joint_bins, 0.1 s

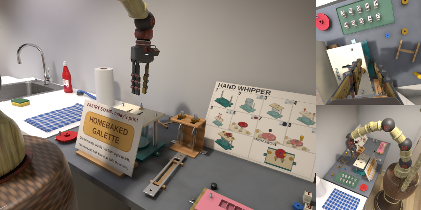R joints -2 16 24 87 2 57 -78, 602 29 223, -8 2 -100, 98 -19 -8, 35. Torso joints 339. Base. Camera -62 -515 448, 78 53 -33, 57 -82 3

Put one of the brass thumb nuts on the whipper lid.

122 137 127 119 128 127 150 97 128 128 128 128
